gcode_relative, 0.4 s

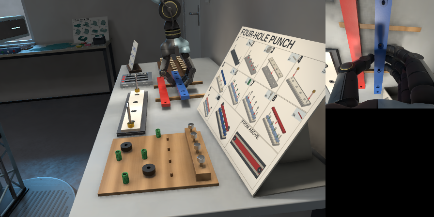R 774 177 49, 6 1 -100, 99 11 6, 24, tips 0 -25 175, 30 23 178, 0 23 178, -30 23 178. Base. Camera 768 -801 360, -7 91 -40, 100 4 -8

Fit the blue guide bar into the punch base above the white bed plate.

G91 G1 X0.3 Y0.5 Z17.2 A0.0 B0.0 C0.0 S9.1
